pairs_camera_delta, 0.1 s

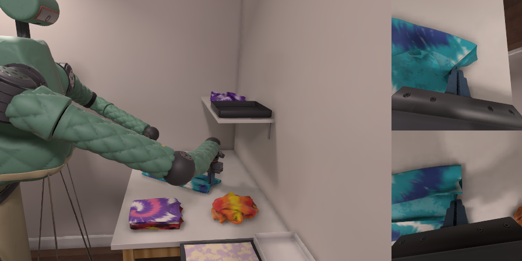R 81 277 1478, -2 96 27, 88 15 -46, 3. L -255 222 1650, -1 96 28, -88 -14 46, 3. Base. Camera 1472, 2 -96 -27

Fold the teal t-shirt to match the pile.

R: position x=+4 y=-2 z=+5 rotation rx=+0.3 ry=-4.8 rz=-1.3 grip=-3 | L: position x=-11 y=+7 z=-27 rotation rx=+0.0 ry=-5.3 rz=-1.5 grip=+3 | base forward=+0 left=+0 turn_left=+0.0
